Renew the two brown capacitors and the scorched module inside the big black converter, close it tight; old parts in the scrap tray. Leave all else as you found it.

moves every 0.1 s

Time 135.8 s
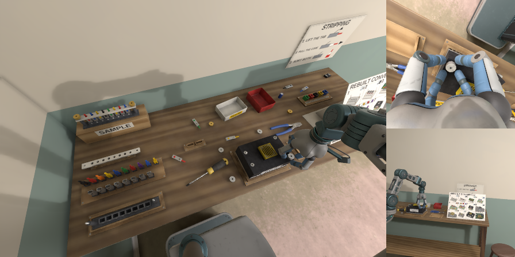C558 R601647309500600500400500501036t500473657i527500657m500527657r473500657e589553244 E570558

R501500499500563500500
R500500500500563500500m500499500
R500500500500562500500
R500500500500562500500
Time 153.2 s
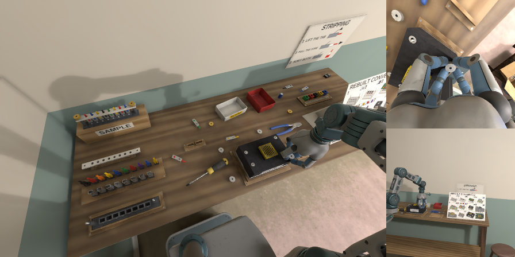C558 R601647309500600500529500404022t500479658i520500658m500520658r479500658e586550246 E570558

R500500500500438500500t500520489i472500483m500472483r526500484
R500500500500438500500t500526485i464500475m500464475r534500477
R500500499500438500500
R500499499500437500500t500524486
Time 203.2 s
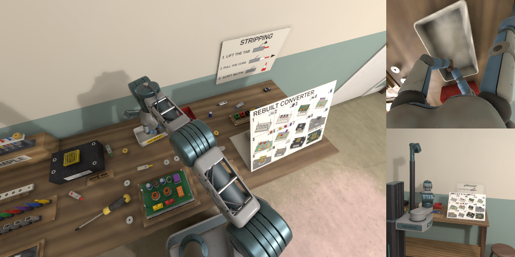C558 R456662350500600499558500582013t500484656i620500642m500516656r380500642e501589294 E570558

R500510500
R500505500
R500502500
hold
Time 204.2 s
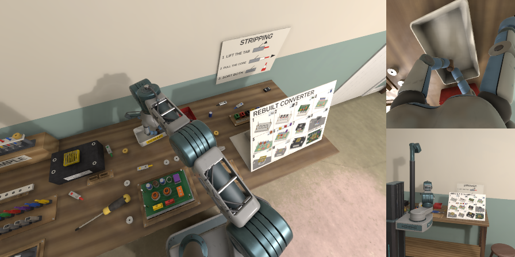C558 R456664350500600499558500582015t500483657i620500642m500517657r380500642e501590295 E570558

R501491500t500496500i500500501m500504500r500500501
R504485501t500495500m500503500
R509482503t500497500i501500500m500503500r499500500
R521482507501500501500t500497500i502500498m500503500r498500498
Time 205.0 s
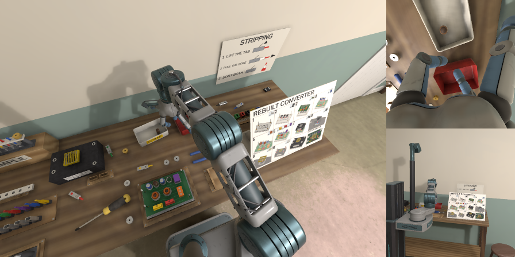C558 R478654359498600502558500582028t500477657i623500639m500523658r377500639e515582296 E570558

R556497521501500502500i501500499m500501500
R556498521
R557497521501500502500e538502508
R557497521
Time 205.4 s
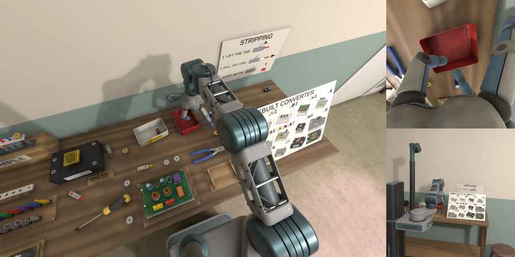C558 R501653368495600503557500582029t500476657i624500638m500524658r376500638e530581299 E570558

R556498521501500502500
R551498520
R545497517501501501500
R533498512501501501500
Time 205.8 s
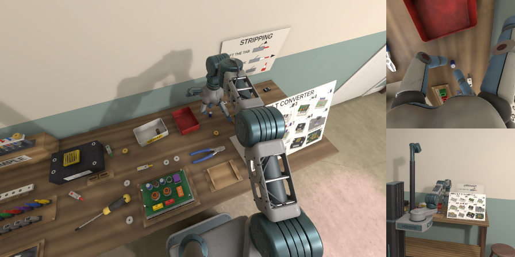C558 R521652375493600504558500582029t500476657i624500638m500524658r376500638e542583303 E570558

R522499508
R510499504
hold
hold
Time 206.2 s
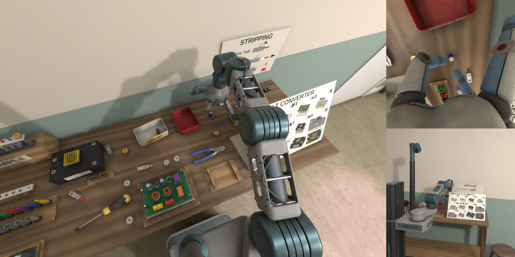C558 R525652377493600505558500581029t500476657i624500638m500524658r376500638e545584304 E570558

hold
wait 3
R500504500
R500508501
R500513502
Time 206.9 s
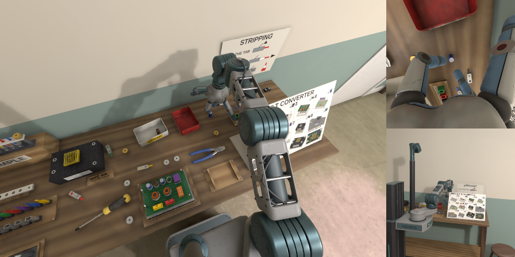C558 R525653377493600505558500581029t500476657i624500638m500524658r376500638e545584304 E570558

R500516503
R500519503
R500520502
R500518501
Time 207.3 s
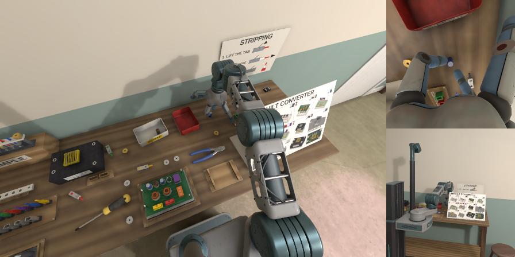C558 R525660378493600505558500581029t500476657i624500638m500524658r376500638e545588305 E570558

R500513500
R500509500
R500505500
R500502500
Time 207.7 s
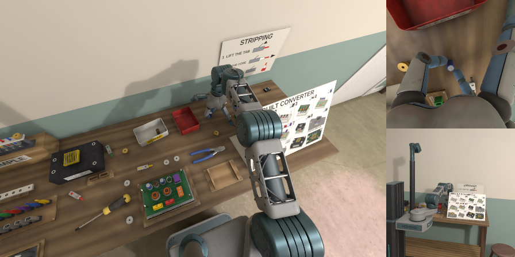C558 R525665378493600505558500581029t500476657i624500638m500524658r376500638e545589306 E570558

hold
hold
R500500500t500504500m500495500
hold
Rt500504500m500495500
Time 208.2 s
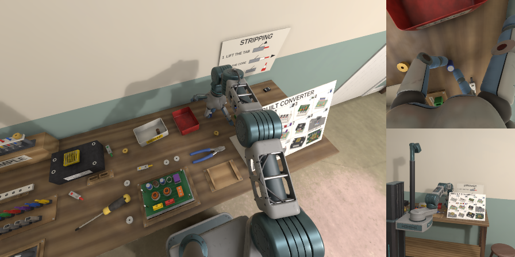C558 R525666378493600505558500581025t500478657i624500638m500522658r376500638e545589306 E570558

Rt500504500m500495500
Rt500504500
Rt500502499m500496498
Rt500505497i497500503m500490495r502500502
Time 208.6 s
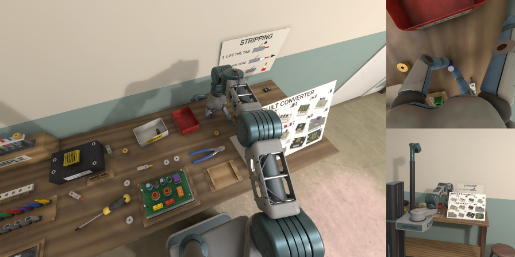C558 R525666378493600505558500581016t500482657i624500638m500517658r376500638e545589306 E570558

Rt500509495i493500506m500484491r505500505
Rt500511495m500483491r507500506
Ri493500505r507500506
Ri493500505r507500506
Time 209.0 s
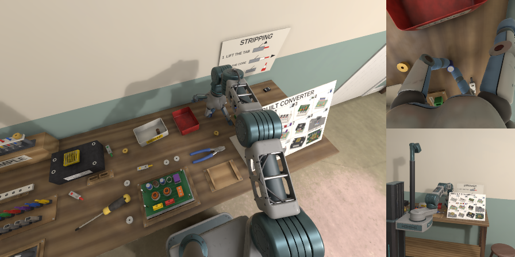C558 R525666378493600505558500581013t500484656i617500644m500515656r382500644e545589306 E570558

Ri493500505r507500505
Ri493500505r506500504
Ri493500505r505500503
Ri493500504r507500504
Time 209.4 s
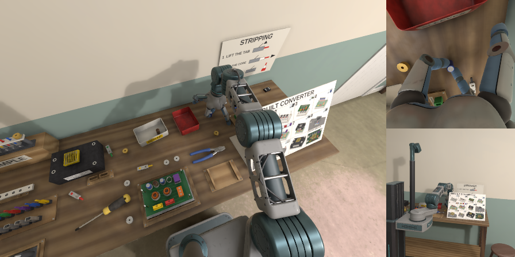C558 R525666378493600505558500581013t500484656i609500650m500515657r390500649e545589306 E570558

Rt500509496i503500498r497500498
Ri506500496r494500496
Ri507500495
Ri506500495r496500497
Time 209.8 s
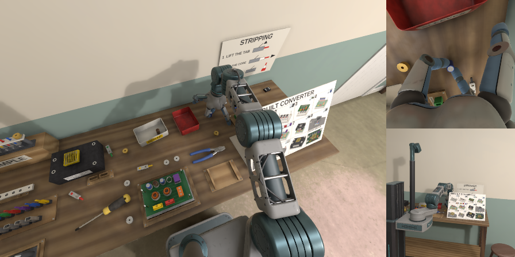C558 R525666378493600505558500581013t500483657i612500648m500515656r387500647e545589306 E570558

Ri506500496r497500497
Ri507500495r497500497
Ri507500495r495500496
Ri502500498r493500494
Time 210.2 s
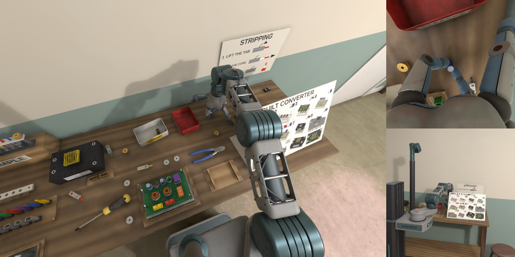C558 R525666378493600505558500581013t500483657i619500642m500515656r383500644e545589306 E570558

hold
hold
R500495500
R500489500
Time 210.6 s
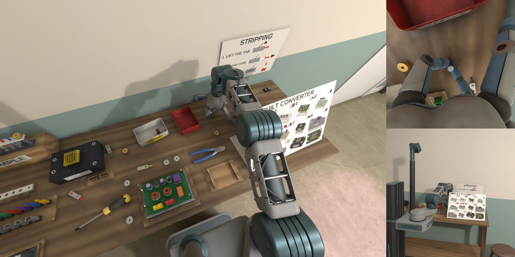C558 R525665378493600505558500581013t500483657i619500642m500515656r378500639e545589306 E570558

R500480500
R500475499
R500478499
R500485500
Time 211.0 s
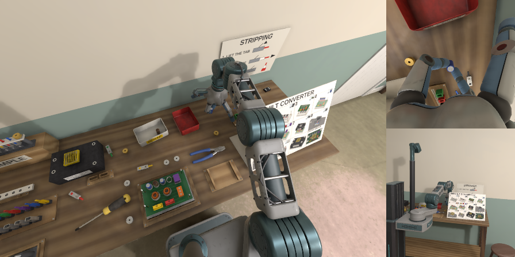C558 R525656378493600505558500581013t500483657i619500642m500515656r378500639e545586305 E570558

R500493500
hold
R501499499
hold
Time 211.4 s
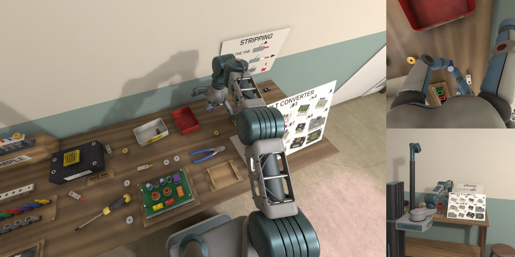C558 R525654378493600505558500581013t500483657i619500642m500515656r378500639e544586305 E570558

hold
R500498496
R501495491
R502492481e511483484
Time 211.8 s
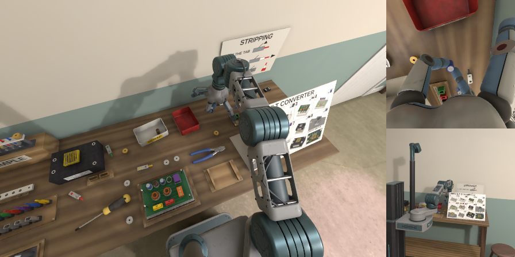C558 R525653376493600505558500581013t500483657i619500642m500515656r378500639e545583303 E570558

R503489473
R504484468500499500500
R502478467
R497474469499497500500
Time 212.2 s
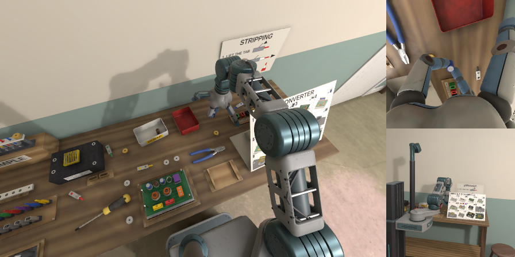C558 R526647365493600506557499582013t500483657i619500642m500515656r378500639e551572293 E570558

R492472471499494500500
R483477468499491500500
R475485461499488500500
R469492455499486500500
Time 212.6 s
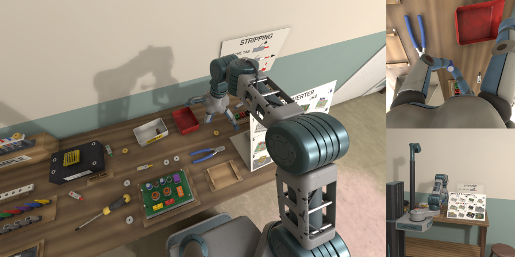C558 R518638349492600504545499589013t500483657i619500642m500515656r378500639e551563282 E570558

R466497452499485500500
R465500450499485500500
R465500450499485500500
R464500450499485500500
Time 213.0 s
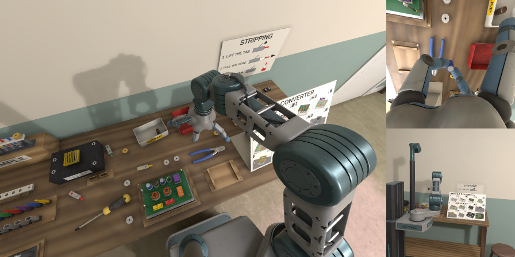C558 R504638328492600503525500597013t500483657i619500642m500515656r378500639e549557270 E570558

R465500450499485500500
R465500450499485500500
R465499449499484500500
R465500450499484500500
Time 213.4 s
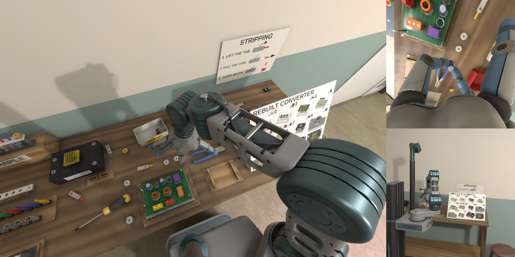C558 R489638307492600500502500600013t500483657i619500642m500515656r378500639e546553261 E570558

R466501452499485500500
R471505458499487500500
R476508466500490501500
R485509478500493501500
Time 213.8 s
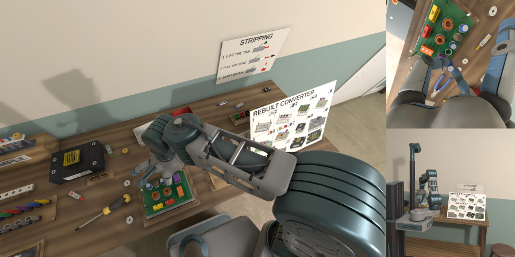C558 R478640291492600499485500599013t500483657i619500642m500515656r378500639e542551256 E570558

R492508488499496500500
R497505496499498500500
hold
hold
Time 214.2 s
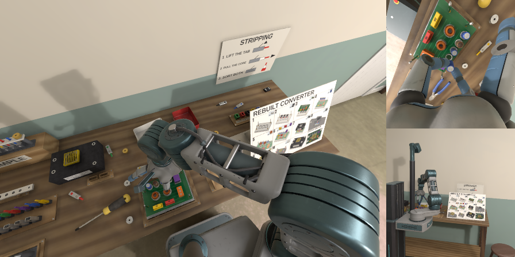C558 R476642289492600498483500598013t500483657i619500642m500515656r378500639e540552255 E570558

R501500500
hold
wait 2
R500504500
R500508500
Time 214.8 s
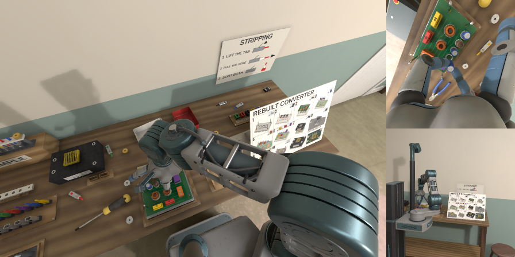C558 R476643289492600498483501599013t500483657i619500642m500515656r378500639e540552256 E570558

R500513499
R500516499
R501517500
R501514500
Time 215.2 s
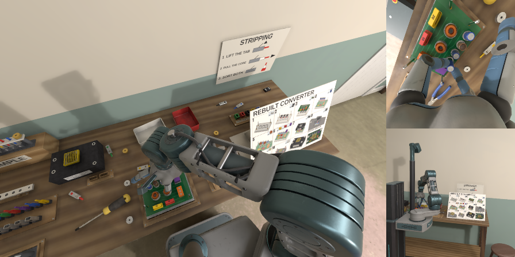C558 R477649289492600498483501599013t500483657i619500642m500515656r378500639e538553257 E570558

R500510500
R500506499500498500500
R500503500500489501500
R500502500500485501500
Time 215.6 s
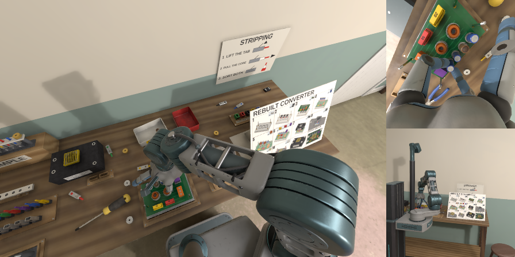C558 R477652289491600497474500596013t500483657i619500642m500515656r378500639e537554257 E570558

R500501500500507500500
R500501500500528500500
R500501499501508500500
R501502500501479500500
